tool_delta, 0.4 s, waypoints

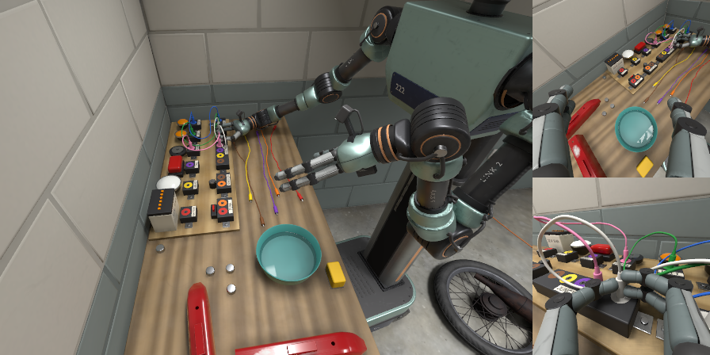R -192 649 966, -83 8 -56, -56 -3 83, 3, tips 0 -12 130, 12 8 130, -12 10 132. L 83 345 409, -71 61 35, 57 22 79, 126, tips 0 75 145, 12 -74 147, -12 -74 147. Base. Camera 710, 2 67 74, 100 -2 0

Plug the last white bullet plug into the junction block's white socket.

R495500500500499500497t500521483i500483488m500481487 L502500503500500500500 B500500500
